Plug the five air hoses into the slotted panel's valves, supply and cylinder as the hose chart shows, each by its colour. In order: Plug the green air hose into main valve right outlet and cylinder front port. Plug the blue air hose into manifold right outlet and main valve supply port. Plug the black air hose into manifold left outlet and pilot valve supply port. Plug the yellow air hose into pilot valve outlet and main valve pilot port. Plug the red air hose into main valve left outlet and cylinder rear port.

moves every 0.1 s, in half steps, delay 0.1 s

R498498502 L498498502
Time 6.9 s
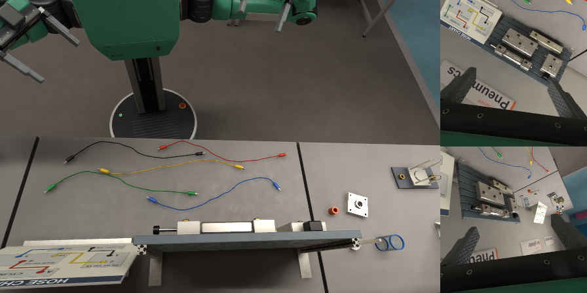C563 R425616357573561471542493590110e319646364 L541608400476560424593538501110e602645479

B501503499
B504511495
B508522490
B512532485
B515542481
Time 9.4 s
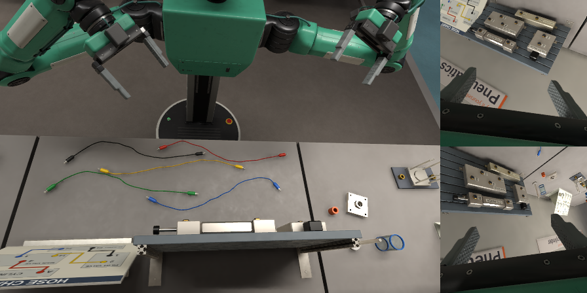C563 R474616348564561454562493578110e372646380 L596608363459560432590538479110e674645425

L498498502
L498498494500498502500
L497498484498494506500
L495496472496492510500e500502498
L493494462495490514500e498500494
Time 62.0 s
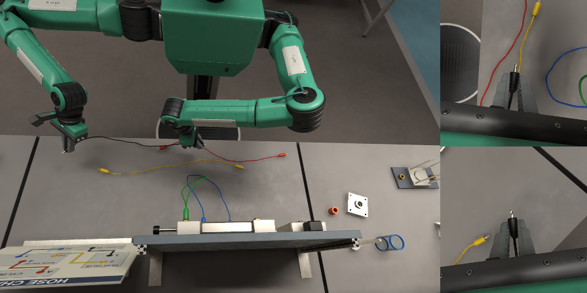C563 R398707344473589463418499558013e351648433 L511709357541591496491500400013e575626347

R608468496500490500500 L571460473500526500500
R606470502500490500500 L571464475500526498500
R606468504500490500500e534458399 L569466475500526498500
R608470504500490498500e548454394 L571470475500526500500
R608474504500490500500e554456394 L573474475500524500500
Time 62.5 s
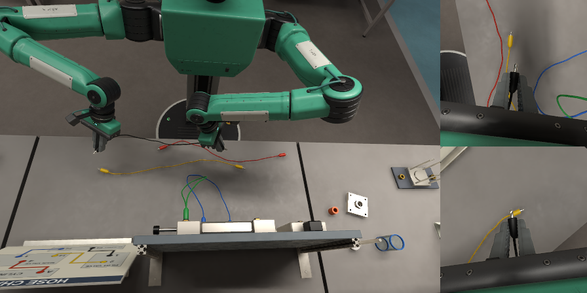C563 R426698342476589460413499550013e358638406 L529698350539591486467500406013e596618351

R610482506500490500500e566464392 L573482475500524500500
R610490508502488500500e576466393 L571488475500524500500
R608496508500488500500e586470399 L569496475500524500500
R610498510500490498500e593476405 L569498477500524500500
R610498510500490498500e599480412 L569498477498524500500
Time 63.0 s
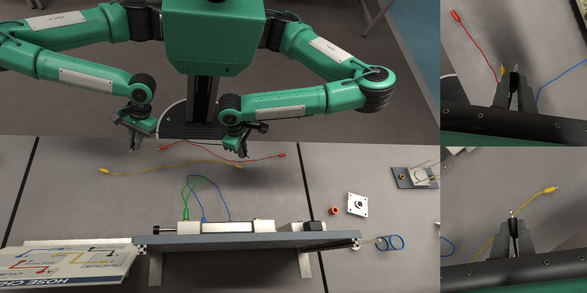C563 R456694343480589458409499541013e377628377 L548694342535591478446500416013e618616360

R610498510500490500500 L567498478498522500500
R610498510500490500500 L563498478500520498500e561504540
R608498508500490498500 L561498480500520498500e560506542
R608500508500488498500 L559498480500522500500e560510546
R608500510500488500500 L557498480500520500500
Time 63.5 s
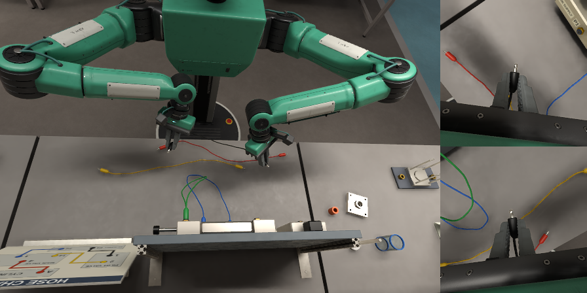C563 R486694344484589457405499533013e406623355 L565694335529591470429500429013e637618371

R608504506500490500500 L557496480500520500500
R608512500500490498500 L555494482500520500500
R606522492500488498500 L553492482498518500500
R601532484500488498500 L551490482498518500500
R595538481498490498500 L549490482500518500500
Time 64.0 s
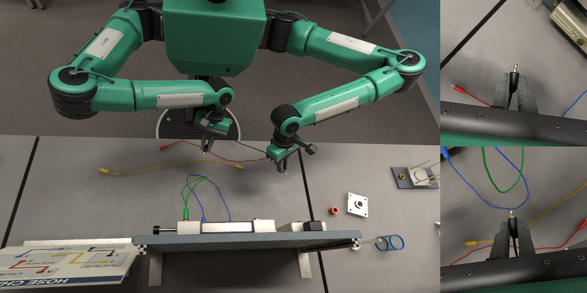C563 R516697344489589456403499523013e436625345 L581694329523591465417499444013e652621385

R595542479498490500500 L547488484500518500500
R595540473500488500500 L545488484500516498500
R591540465500488498500 L544488486500516498500e523506537
R580534449500490498500 L543490484500516500500e523510537
R565528430498490498500 L541488482500516500500e523514535
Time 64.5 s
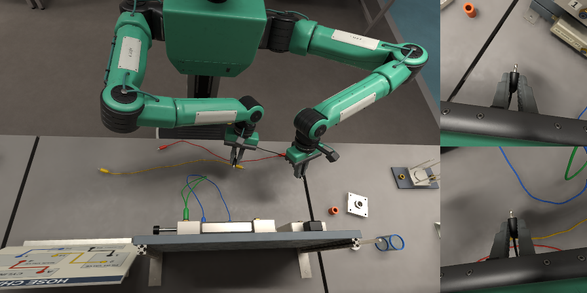C563 R543708337493589455401499513013e460634342 L594691324517591462409499458013e661625397

R557522412498488498500 L541492482500516500500e519512531
R549520404500488498500 L537494479498516500500
R544516400500490498500 L531498473500516500500
R540518400498490500500 L523502465500514500500
R531520405498490500500 L515506463500512500500
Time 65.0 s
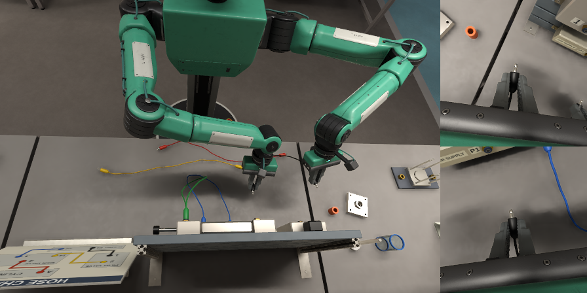C563 R559715314498589455400500504013e471641343 L605690317510591460404499473013e666628405

R519520415498492498500 L507508468500508498500
R508516434498494498500 L501506474498504498500
R500512456 L499504484498502500500
R495504476 L500500494
R496500490 L498498500
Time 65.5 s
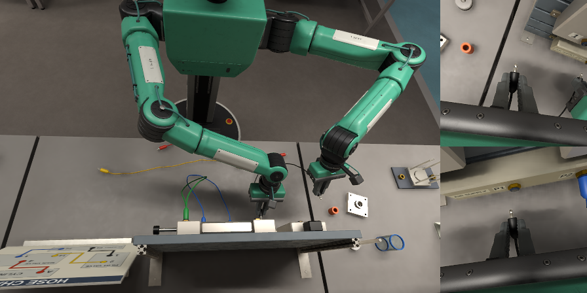C563 R564720294501589455400500498013e478647345 L607692309508591459402499479013e664629402

R496498498
hold
hold
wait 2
R494498502 L496496502
L494496502
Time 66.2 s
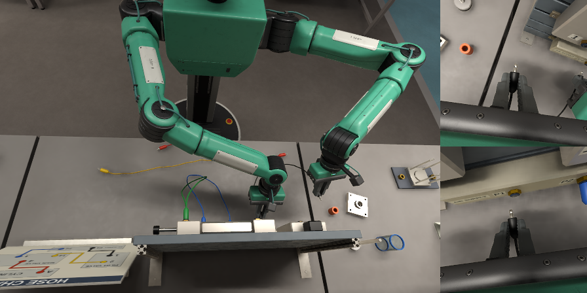C563 R564721293501589454400500498013e478648345 L607692309507591459402499479013e664629401

hold
hold
hold
R492498500
R488498496502498500500
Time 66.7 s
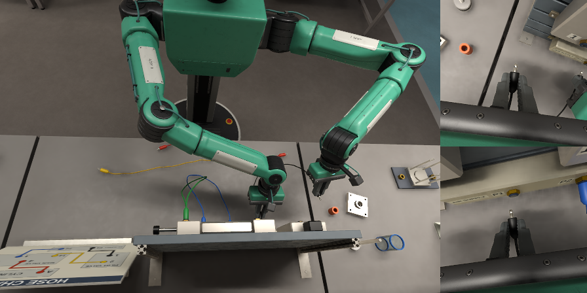C563 R564721293501589454400500498013e477648345 L607692309507591459402499479013e664629401

R488498492
R490498488
R494498488
R498496488
R500496488
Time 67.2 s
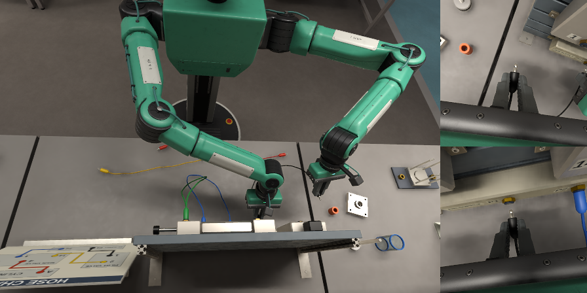C563 R561721290501589455400500497013e476648344 L607692309507591459402499479013e664629401

R500498488
R499498484
R499498480
R499498476496500500500
R499498470492500500500
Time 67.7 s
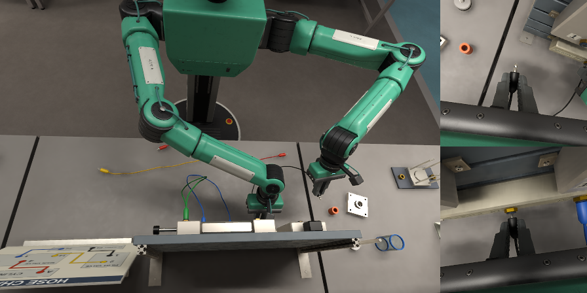C563 R562721286501590456400499497013e478649345 L607692309507591458402499479013e664629401

R501498462490500498500
R500498456488500498500
R501498460488500498500
R500498458
R500498458486500497500
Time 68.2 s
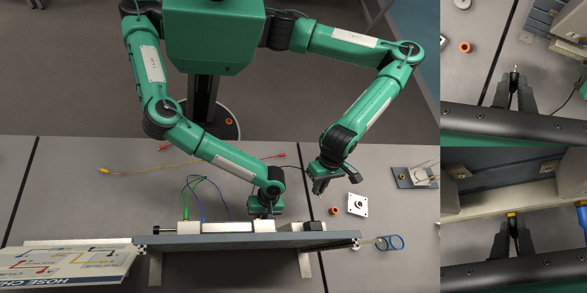C563 R562721285500589455400498497013e480650346 L606691310508591458402499479013e664629401

hold
hold
R499498460
R499498472492500496500
R497498484496500496500
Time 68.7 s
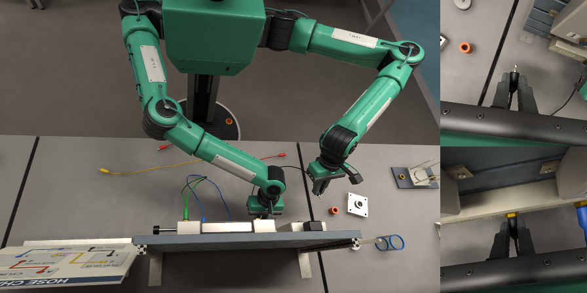C563 R562721284499589454400498497013e480650346 L607692309507591458402499479013e664629401

R498496496498500496500
R498496506500500498500
R498496508502500498500
hold
hold
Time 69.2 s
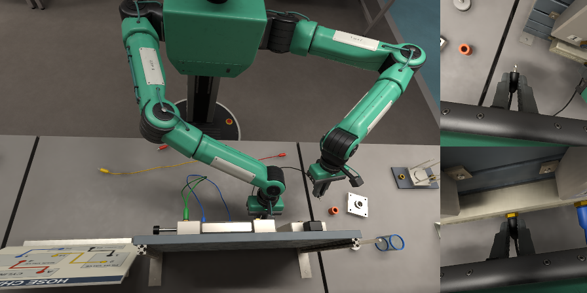C563 R562721284501589455400499497013e478649345 L607692308507591459402499479013e664629401

hold
R498496504500500500515
hold
R496490512
R497480520
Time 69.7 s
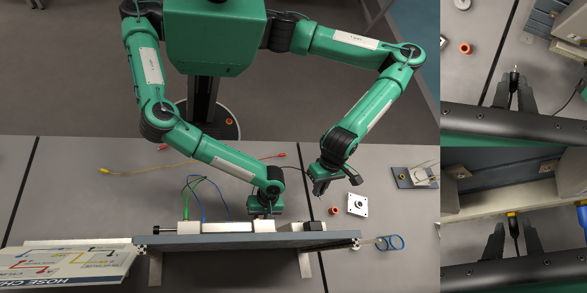C563 R562721285501589455400499497028e478649345 L607692309507591459402499479013e664629401

R495466538500502500500
R492450558500506500500
R487436573500510500500
R483430581500512500500
R475434577500510500500 L490498498500502500500
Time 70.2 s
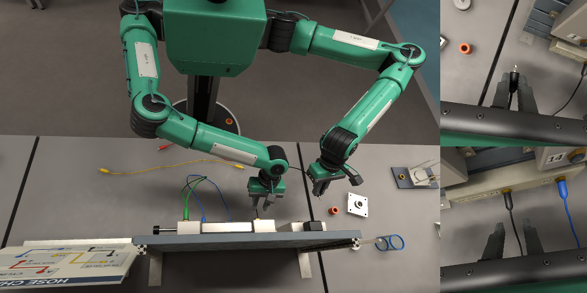C563 R561709299499589455400500502028e473641344 L607692309507591459402499479013e664629401

R462448567500510500500 L478500495
R444480548500510500500 L458504488500506498500
R429508527502510500500 L439506480500510498500e470484453
R420522515502510502500 L421508473500514500500
R422522515500508502500 L413508469500518500500
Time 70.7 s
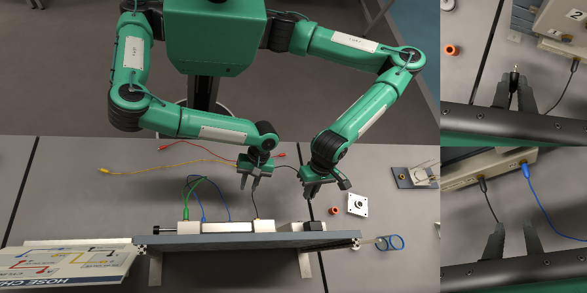C563 R548702312495589455401500511028e462632343 L597694305506591458401499485013e660627395

R443514516500504500500 L425510467500518500500
R465504515 L443508464498516500500
L467508469
R496498504 L485506479500504500500
L494502490
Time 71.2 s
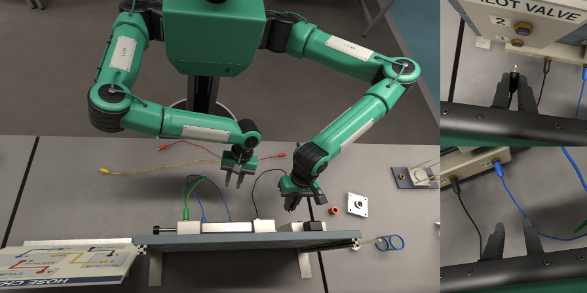C563 R537705315494589455401500514028e451632342 L582697296501591458400499497013e650626381

hold
hold
hold
L504496500
L506496498
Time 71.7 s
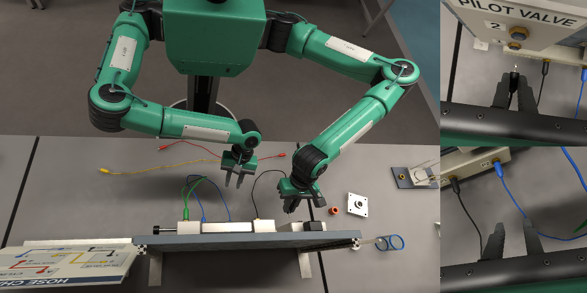C563 R537705315493589455401500514028e451632342 L581697295500591458400499498013e649626380

R498498502 L506496494
L504496490500498500500
L501498486
L499498486
L500498488
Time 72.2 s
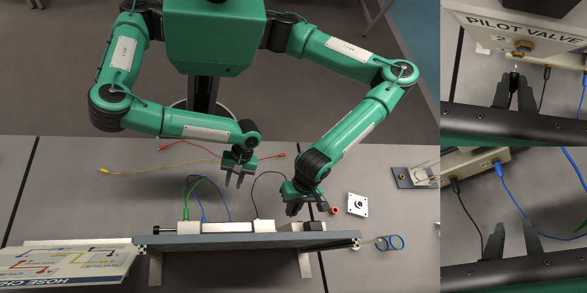C563 R537705315493589455401500514028e451632342 L583697292501591458400499497013e649627379

L498498488
L497498484e488494488
L499496480e486494487
L501496476496500500500
L501498470492500500500
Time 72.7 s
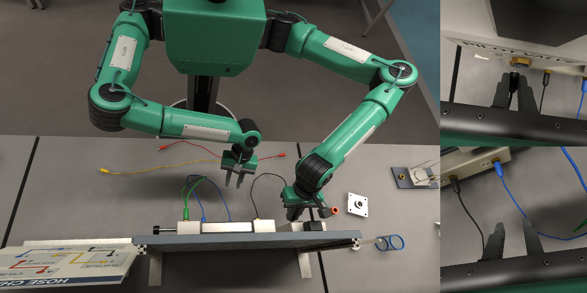C563 R537705315493589455401500514028e451632342 L583697289500591459400499497013e646626377

L501498464488500498500
L502498458488500498500
L503498462488500500500
L503498460
hold
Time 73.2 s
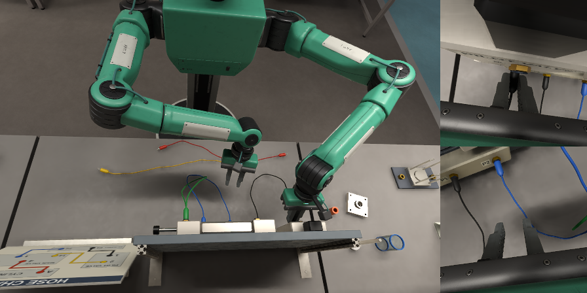C563 R537704316493589455401500514028e452632342 L583697287500591458400499497013e645627376

L503498460
hold
L503498464
L501498474490500498500
L499498486494500500500
L500496498498500500500
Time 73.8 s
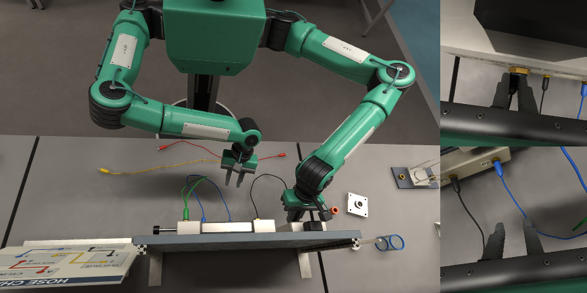C563 R537705315493589455401500514028e451633342 L583697286500591458400499497013e645627375

L498496508500500500500
L496496510
hold
hold
L496496506502500500515
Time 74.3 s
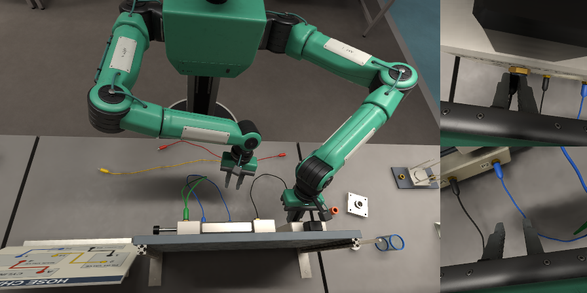C563 R537705314493589455401500514028e451632342 L583697286500591458400499497013e646627376

R496496504 L496496504
R490492508500502500500 L498492508
R483486515500504500500 L498488512500498500500
R473474531500510500500 L497482522500494500500
R466458549500518500500 L495474532500490500500
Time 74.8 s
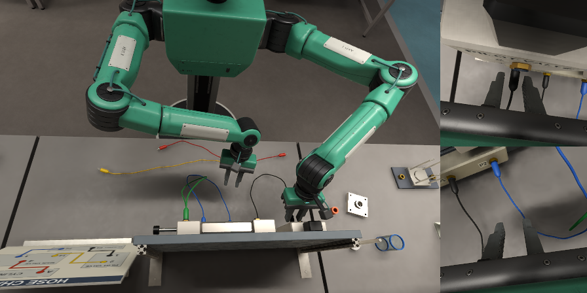C563 R535704316493589455401499515028e450631342 L583696288501591459400499496028e646626377

R468444565500528500500 L494470542500484500500
R473436573500536500500 L492472548500476500500
R473436575500536500500 L484484547500472500500e492480498
R464444567500534500500 L478498545500472500500
R442464552500534500500 L471508541500474498500
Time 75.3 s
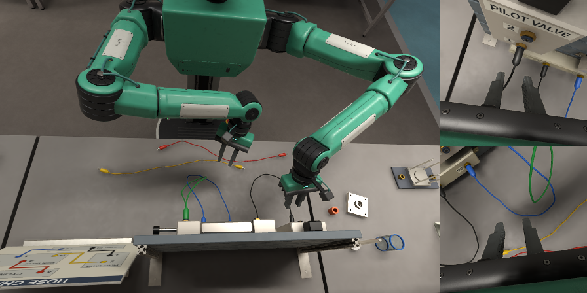C563 R528689333482589458408500540028e448622345 L582690299508591459402499479028e648622380

R421484535500534502500e456470512 L471512539500474498500
R403500522502536502500e441462518 L469516541500472500500
R394508512502538500500e427480517 L468518543500472500500
R396520502500540500500e422504511 L466520543500470500500
R398530492500538500500 L465520541500470500500
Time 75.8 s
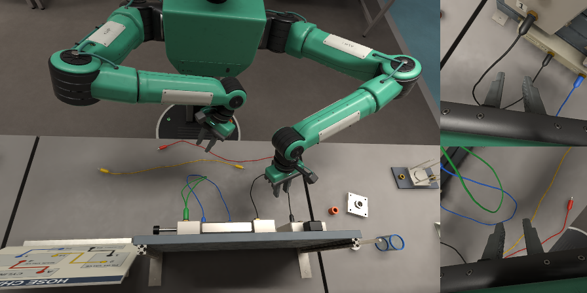C563 R507686342470589467426500567028e435614348 L574694310518591462411499455028e643620376

R401534488500538500500 L468522543500470500500
R403534485500538500500 L468520543500470500500
R405536485500538500500 L466520545500470500500
R405536483500538500500 L466520545500470500500e461500469
R405536483500536500500 L468520543500470500500
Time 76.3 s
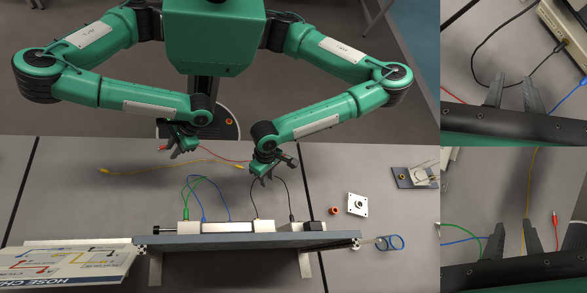C563 R481695338460589480455500589028e414621352 L566700321528591469427499431028e634621368

R405534485500536500500 L468520543502470500500
R405534485500538500500 L468520545502470500500
R405534487500538500500e439524534 L468520545500470500500
R406532489500538500500e439518538 L468522543500470500500
R406528489500538500500 L470522543500470500500
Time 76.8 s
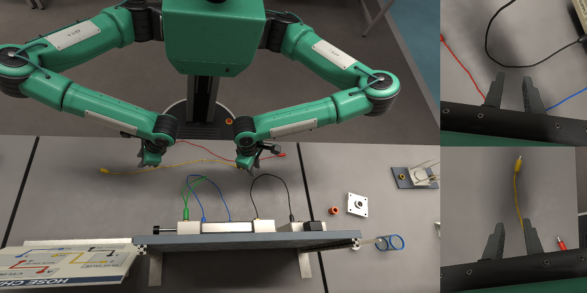C563 R455705334456590496488499599028e394628361 L557706333536591479449500414028e623622361

R406526493500536500500 L470524543500472500500
R406526501500536500500 L470526543500472500500
R416524507500532500500 L475526537500478500500
R428524509500526502500 L481524533500484500500
R452518508500514502500 L487516522500492500500
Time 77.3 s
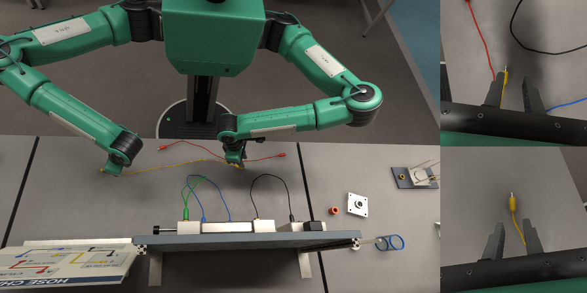C563 R429713334457590511522498597028e378634374 L549713344541591489473500404028e613628354

R472512507500506500500 L493510514500496500500
R488504504 L498506508
R498500502
hold
hold
